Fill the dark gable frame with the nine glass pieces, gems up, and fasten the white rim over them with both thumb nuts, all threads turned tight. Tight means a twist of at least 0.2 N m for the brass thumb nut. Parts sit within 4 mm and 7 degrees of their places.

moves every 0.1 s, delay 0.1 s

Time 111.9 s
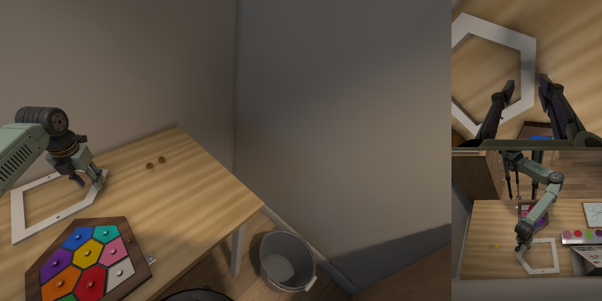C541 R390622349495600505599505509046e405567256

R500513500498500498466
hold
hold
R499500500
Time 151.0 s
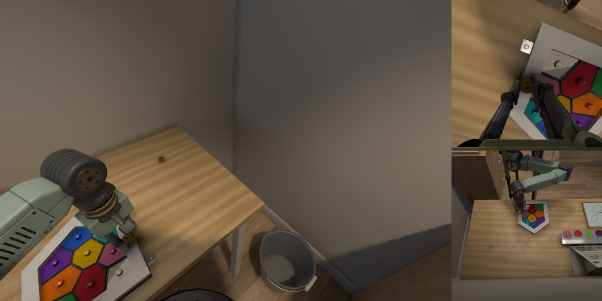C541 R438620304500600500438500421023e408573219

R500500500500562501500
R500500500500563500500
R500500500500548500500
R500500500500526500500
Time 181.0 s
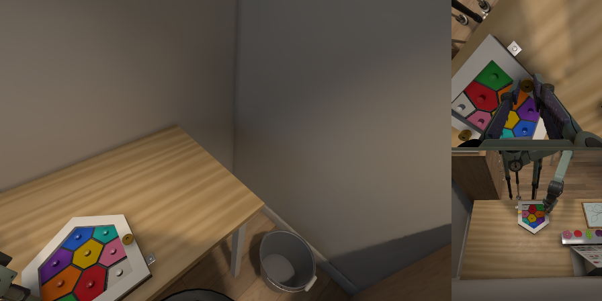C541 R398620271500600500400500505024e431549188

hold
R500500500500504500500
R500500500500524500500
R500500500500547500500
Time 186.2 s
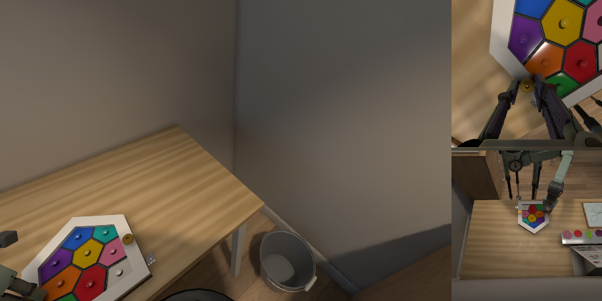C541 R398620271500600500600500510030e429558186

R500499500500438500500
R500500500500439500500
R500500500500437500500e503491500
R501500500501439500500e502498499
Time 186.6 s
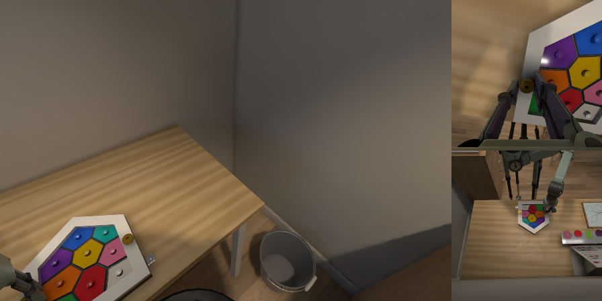C541 R397620271500600499555500584030e431551188

R501500500500438500500e501500499
R500500500500437500500e499504499
R500500500500438500500
R500500500500438500500e500502499
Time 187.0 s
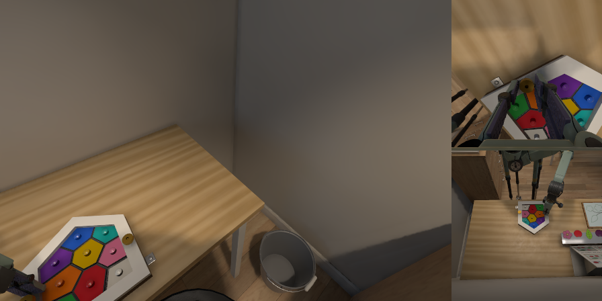C541 R398620271500600500470500595030e431551187

R501500500500439500500e500501500
R500500501500437500500
R500500500500442500482e504484504
R500500500500463500500
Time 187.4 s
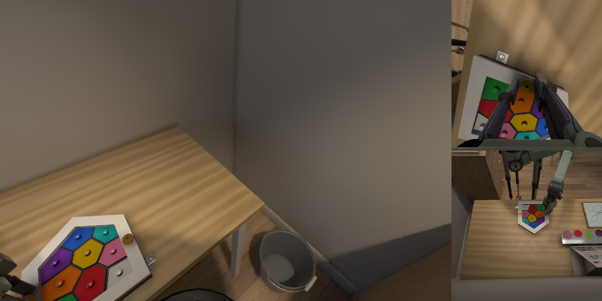C541 R398621271500600500407500536030e431549188

R500500500500486500500
hold
hold
hold
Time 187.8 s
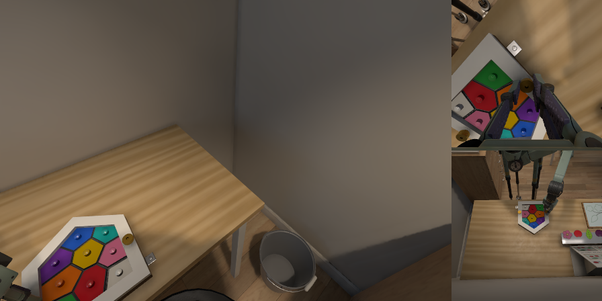C541 R398620271500600500400500504024e432546188

R500500500500504500500
R500500500500525500500
R500500500500547500500
R500500500500560500500e495520495
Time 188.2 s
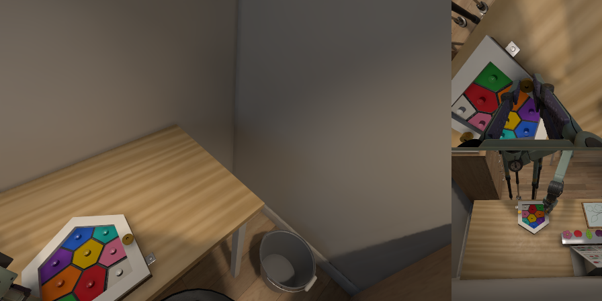C541 R398621271500600500401500517023e432547188

R500500500500561500500
R500500500500563500500
R500500500500562500500e495520498
R499500500500562500500
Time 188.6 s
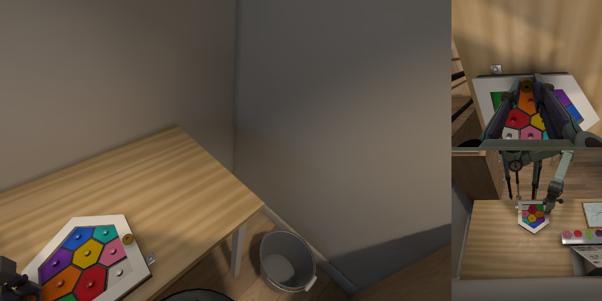C541 R398621271500600500449500586023e430555186

R499500500500563500500
R499500500500561500500
R499500500500561500500
R499500500500561500500
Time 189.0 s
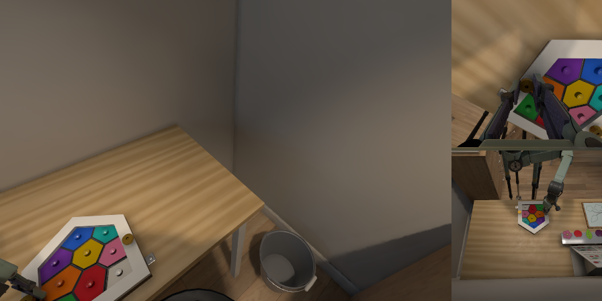C541 R398620271500600500536500593023e428562186

R499500501500563500500
R499500501500563500500
R499500501500562500500
R499500501500563500500
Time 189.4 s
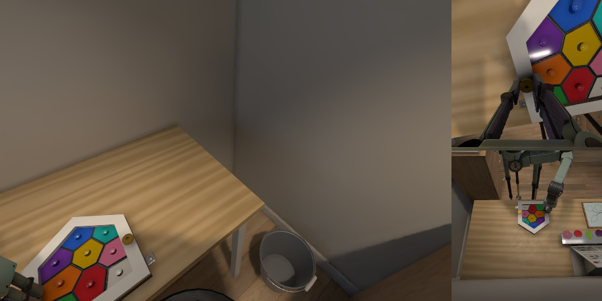C541 R398621271500600500595500532023e427568186

R499500501500562500500
R499500502500562500500
R500500502500563500500e500499499
R500500502501562500500e501494500
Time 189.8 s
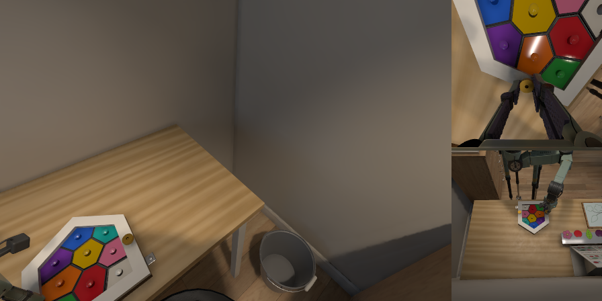C541 R398621271500600499585500447023e426572186

R500500501501562500500
R500500501500562500500
R501500501500563500500e499506500
R501500501500562500500e501493500
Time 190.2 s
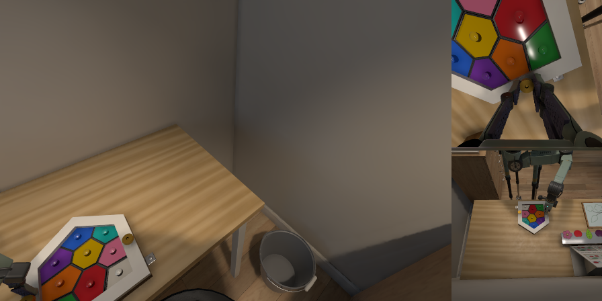C541 R398621271500600500512500401023e426572186

R501500501500562500500
R501500501500562500500
R501500501500558500500
R501500501500538500500
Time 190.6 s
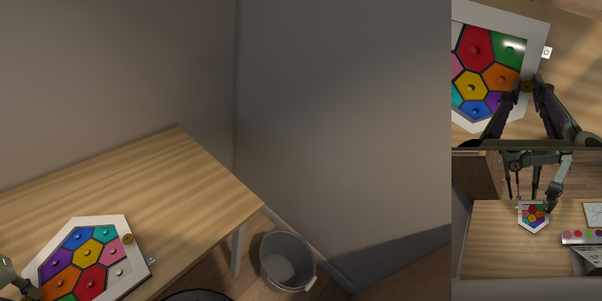C541 R398620271500600500431500428023e426572186

hold
hold
R501500500500500500500
hold
hold
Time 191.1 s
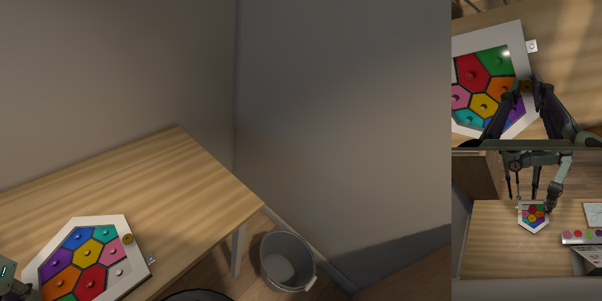C541 R398621271500600500411500455023e426574186

R501500500500500500510
R501500500500500500507
hold
R500500500
R500500500500496500500
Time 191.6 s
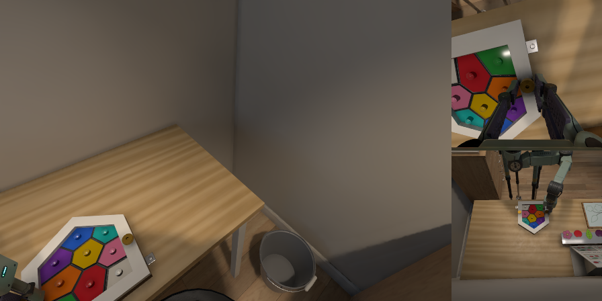C541 R398620271500600500411500455031e426574186

R500500500500476500500
R500500500500454499500
R499499500500441500500
R499499501500440500500
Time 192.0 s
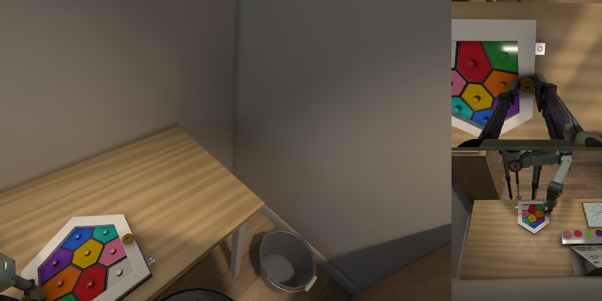C541 R398621271500600500430500429031e426572186

R500500500500439500500
R500500500500439500500
R499500500500440500500
R499500500500440500500
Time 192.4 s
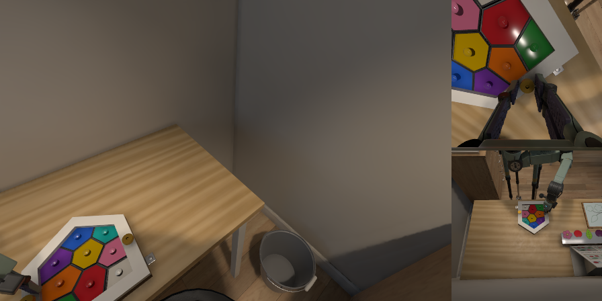C541 R398620271500600499509499400031e427567186

R500500500501440500500
R500500499500439500500
R500500500500439500500
R499500500500441500500
